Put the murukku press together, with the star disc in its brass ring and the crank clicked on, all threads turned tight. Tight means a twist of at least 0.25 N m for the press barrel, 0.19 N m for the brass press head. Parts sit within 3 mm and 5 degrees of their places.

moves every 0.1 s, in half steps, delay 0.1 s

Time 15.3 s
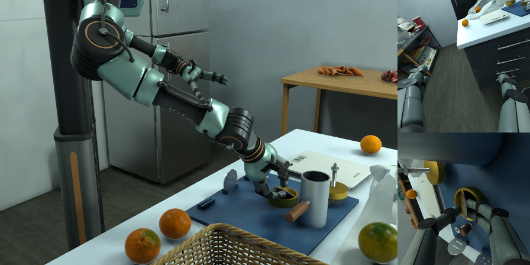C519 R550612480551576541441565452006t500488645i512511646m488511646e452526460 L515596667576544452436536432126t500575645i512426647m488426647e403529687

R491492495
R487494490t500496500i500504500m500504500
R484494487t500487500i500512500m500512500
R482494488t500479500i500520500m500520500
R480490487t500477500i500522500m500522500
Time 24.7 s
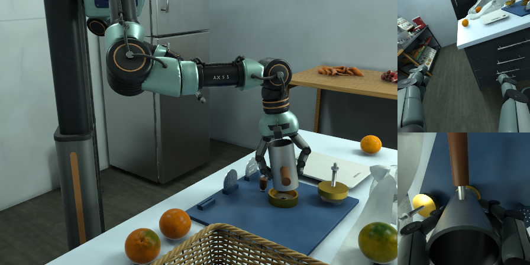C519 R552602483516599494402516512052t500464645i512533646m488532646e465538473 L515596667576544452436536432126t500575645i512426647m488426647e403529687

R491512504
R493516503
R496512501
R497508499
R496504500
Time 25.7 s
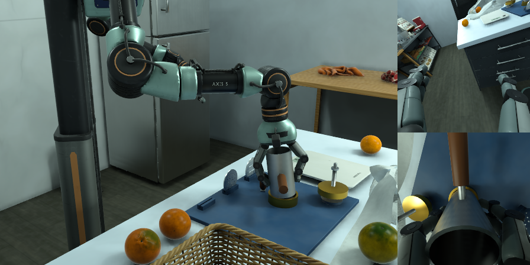C519 R551607483513599494402513512052t500464645i512533646m488532646e465540476 L515596667576544452436536432126t500575645i512426647m488426647e403529687

R503508497507500517500
R504508499506500515500
R504506499504500511500
R500504500
hold
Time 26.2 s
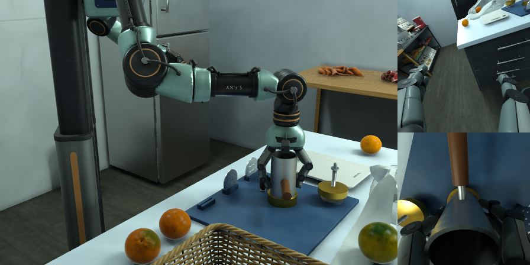C519 R552609483500600500401500513052t500464645i512533646m488532646e472541479 L515596667576544452436536432126t500575645i512426647m488426647e403529687

hold
R497510499
R497516499499506498500
R497516497499532498500
R497518497501564497500
R497518497501592497500
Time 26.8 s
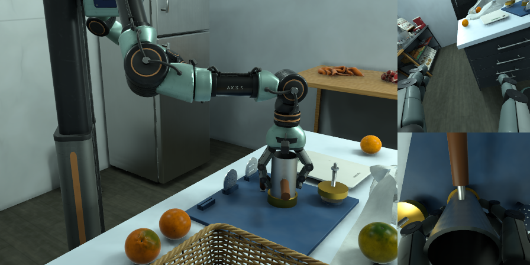C519 R552610483500600499402500521052t500464645i512534646m488532646e474541480 L515596668576544452436536432126t500575645i512426647m488426647e403529687

R497518497499608498500t500534488i500471492m500472492
R496518500499616498500
R496518500499620498500
R496518500499618498500
R496518500498618501500
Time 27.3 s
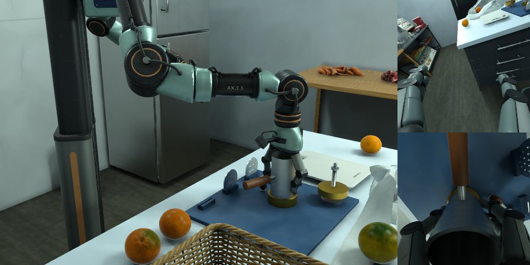C519 R552610482500600500457500590052t500464645i512534646m488532646e474541480 L515596668576544452436536432126t500575645i512426647m488426647e403529687

R494518500498620501500
R494518500498618501500
R494518500498620501500
R494518502498618501500
R494518502498616501500
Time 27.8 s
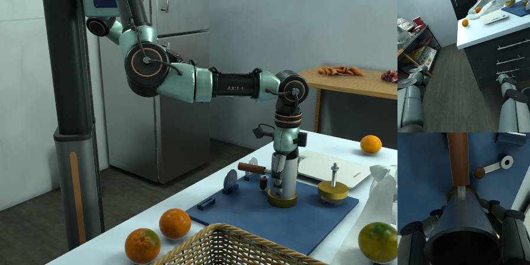C519 R552610482500600500556500583052t500464645i512534646m488532646e474541480 L515596667576544452436536432126t500575645i512426647m488426647e403529687

R496518501498618501500
R496518501499620503500
R497516503499618503500
R497518503501620502500
R497518503501616502500
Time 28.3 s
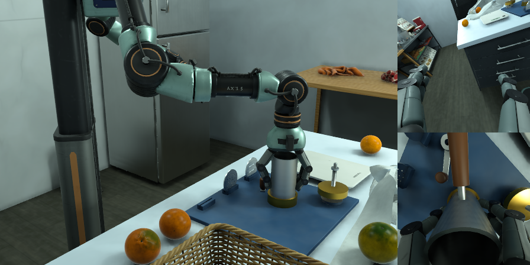C519 R552610482500600500600500494052t500464645i512534646m488533646e474541480 L515596667576544452436536432126t500575645i512426647m488426647e403529687

R498516501501618502500
R498518501501616502500
R498518501501606502500
R500516500501588502500
R500516500501554502500
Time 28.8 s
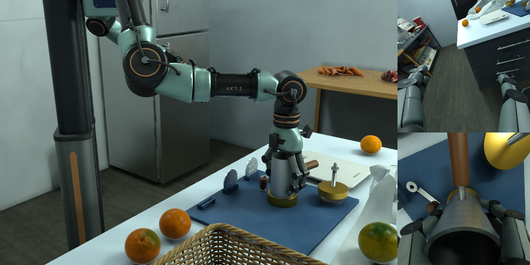C519 R552610482501600500550499414052t500464645i512534646m488533646e473541480 L515596668576544452437536432126t500575645i512426647m488426647e403529687

hold
hold
hold
R500504500
R500494500503496501500
R499492498503468501500
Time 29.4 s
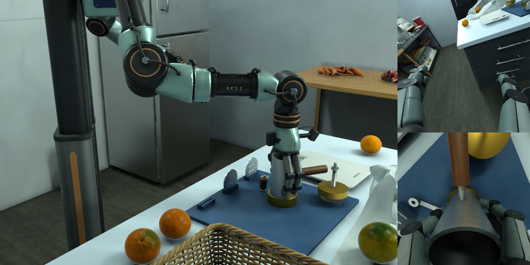C519 R552610482500600499529499404052t500464645i512534646m488533646e473541480 L515596668576544452436536432126t500575645i512426647m488426647e403529687

R497490499501436502500
R495490498500408500500
R495490498502394499500
R493490492502386499500
R492492490500384500500
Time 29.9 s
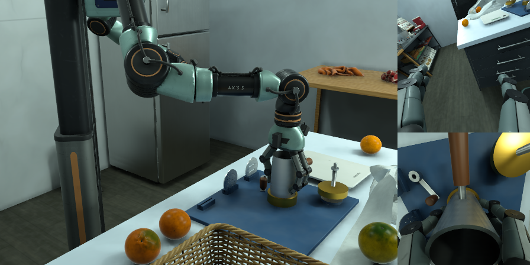C519 R552609482499600500578501437052t500464645i512534646m488533646e473541479 L515596667576544453436536432126t500575645i512426647m488426647e403529688

R491494489500382500500
R491496489500384500500
R491496489500386500500
R490494491502386499500
R490494491502384499500
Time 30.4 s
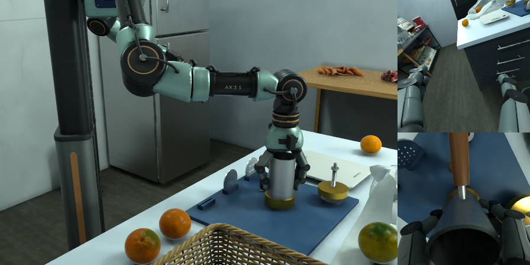C519 R550609479499600499594501534052t500464645i512534646m488533646e471539476 L515596667576544452436536432126t500575645i512426647m488426647e403529688

R490496491502384499500
R493498492500384500500
R493498494500386500500
R496498495500398500500
R495500498500416500500
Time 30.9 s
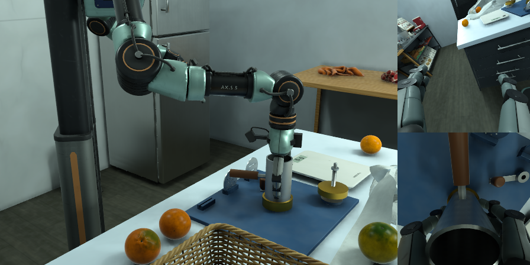C519 R548609477500600499518501598052t500464645i512534646m488533646e469538474 L515596667576544452436536432126t500575645i512426647m488426647e403529687

R496508500500448500500
R496514501500486500500
R496516500498530501500
R496516500498564501500
R496516500499590503500
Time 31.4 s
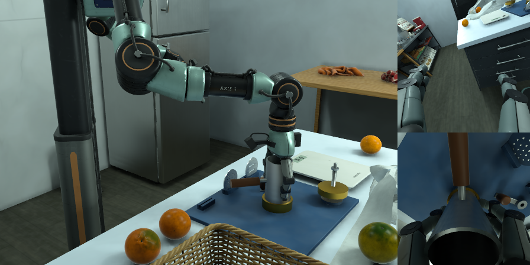C519 R548610476501600500487500599052t500464645i512534646m488533646e470538474 L515596668576544452436536432126t500575645i512426647m488426647e403529687

R496516501501608502500
R496516501498616501500
R496516501498618501500
R496516501499618503500
R496516501499618503500
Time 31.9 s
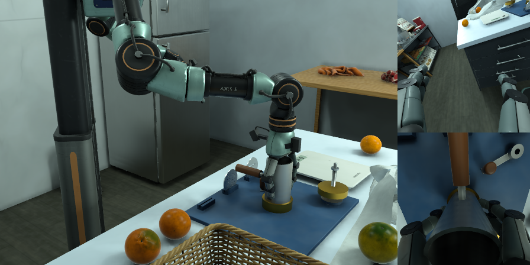C519 R548610476500600500570500572052t500464645i512534646m488532646e470538474 L515596667576544452436536432126t500575645i512426647m488426647e403529687

R497516503499618503500
R497516503499616503500
R497516503499618503500
R499516503501620502500
R499516503501620502500
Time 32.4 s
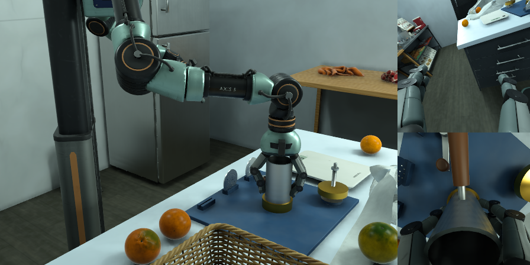C519 R548610476500600500598500479052t500464645i512534646m488533646e470538474 L515596667576544452436536432126t500575645i512426647m488426647e403529687

R499516503501620504500
R501516502501618504500
R501516502501616502500
R500516500501618502500
R500516500503616501500
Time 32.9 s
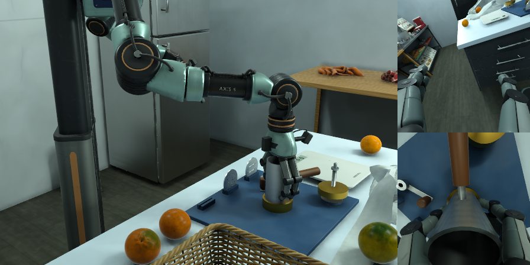C519 R548610476501600500532499405052t500464645i512534646m488533646e470538474 L515596668576544452437536432126t500575645i512426647m488426647e403529687

R500516500503616501500
R499516498503620501500
R499516498503620501500
R499516498503616501500
R499516498503602501500
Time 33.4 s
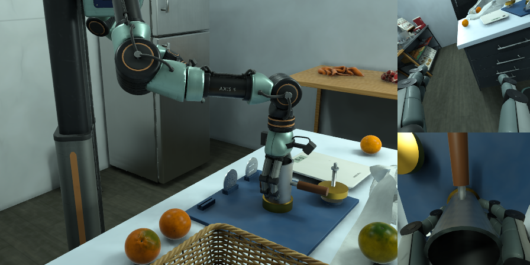C519 R548611477500600499436500423052t500464645i512534646m488533646e470538475 L515596668576544452437536432126t500575645i512426647m488426647e403529687

R499516496502588499500
R497516497502554499500
hold
hold
hold
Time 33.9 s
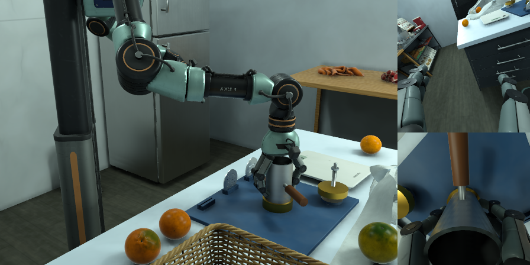C519 R548611477500600499404500471052t500465644i512534646m488533646e470538475 L515596668576544452436536432126t500575645i512426647m488426647e403529687

R497502497
R497492497502498499500
R499490496502472499500
R499490498501438497500
R496490501501410497500
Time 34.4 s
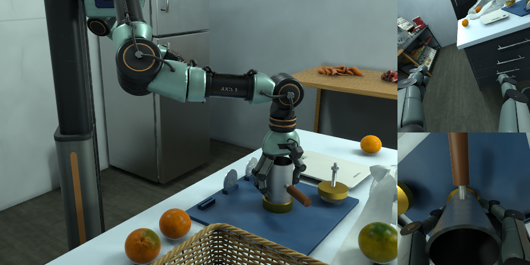C519 R548610476500600501409500459052t500464645i512534646m488533646e470538474 L516596667576544453436536432126t500575645i512426647m488426647e403529688

R494490502499394498500
R497492503499388498500
R501492502500386500500
R500494500500384500500
R499494498499386498500
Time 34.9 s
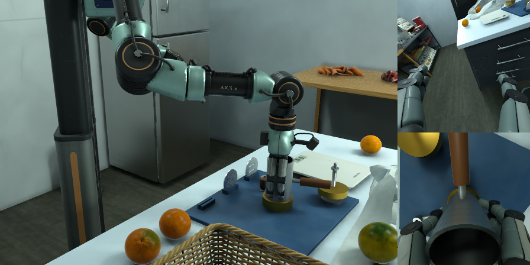C519 R548609477499600501481501402052t500464645i512534646m488533646e470537473 L515596667576544452436536432126t500575645i512426647m488426647e403529688

R497494499499386498500
R496492501500384500500
R497494503500384500500
R499494503502386499500
R498494501502388499500
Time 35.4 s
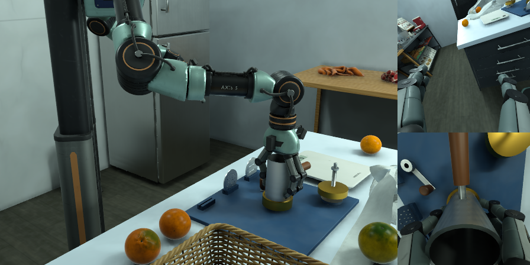C519 R548609477499600500573501432052t500464645i512534646m488533646e470538473 L515596667576544452436536432126t500575645i512426647m488426647e403529687

R497496499500386500500
R497496499499384498500
R498496501500386500500
R498496501500384500500
R498496501502388499500
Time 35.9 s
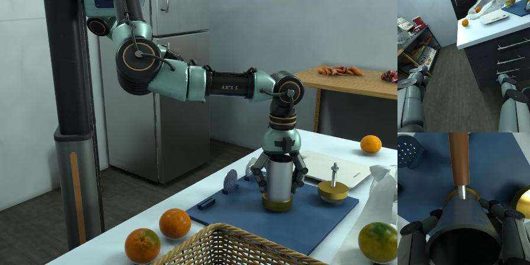C519 R548609476499600499596501527052t500464645i512534646m488533646e470538474 L515596667576544453436536432126t500575645i512426647m488426647e403529687

R496496501502384499500
R498496501500386500500
R498498501500386500500
R498498501500388500500
R496498501500400500500
